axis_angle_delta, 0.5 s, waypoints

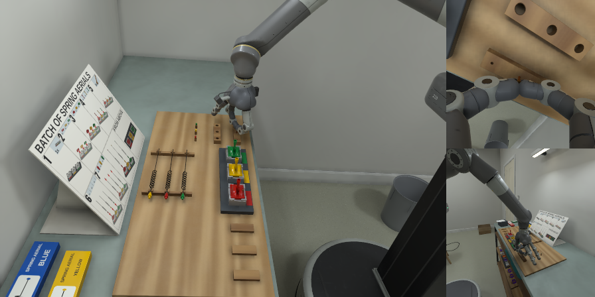R 608 -309 44, 0 0 -100, 41 -91 0, 0, tips 0 -13 158, 30 117 163, 0 7 160, -30 117 163. Base. Camera 795 675 708, -12 -79 -60, -99 8 8

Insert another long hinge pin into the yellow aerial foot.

position: -0.4 1.9 3.7; rotation: -0.01 -1.00 0.00 8.6; thumb: 0.0 0.3 -0.1; index: 0.0 -0.4 0.4; middle: 0.0 -0.5 -0.3; ring: 0.0 -0.4 0.3
base: 0.0 0.0 0.1
